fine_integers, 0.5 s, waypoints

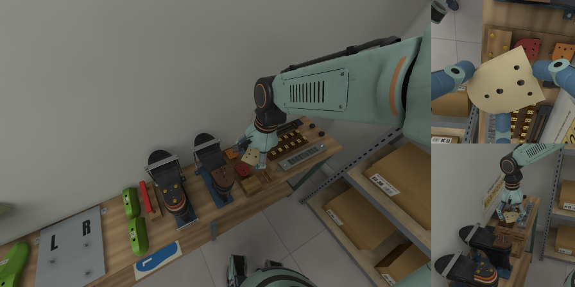R 359 134 1051, 0 -1 -100, 98 20 0, 64, tips 0 -40 146, 35 20 146, -35 20 147. Base. Camera 45 221 1519, 59 9 -80, 14 -99 0
35871,13357,105075,19766,24318,-59,6387,0,-3974,14645,3467,2005,14650,-3461,2008,14660,0,0,0

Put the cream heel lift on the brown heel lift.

31784,20224,104906,25910,17765,-54,4917,0,-3470,14532,2864,1574,14468,-2748,1586,14475,-16,-12,0
